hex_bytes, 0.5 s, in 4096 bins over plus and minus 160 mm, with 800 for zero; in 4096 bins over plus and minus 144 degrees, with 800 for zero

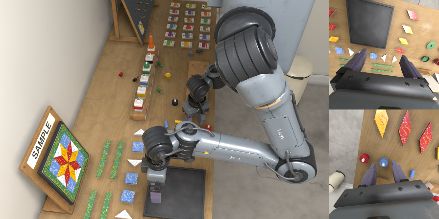R 125 1068 892, 0 100 0, -91 0 -41, 44. L -16 910 519, 0 100 0, -11 0 -99, 94. Base. Camera 1119, 0 74 67, 100 0 0

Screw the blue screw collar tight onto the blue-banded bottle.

7E07DB8DC80080080088A800800800800800800000800800800
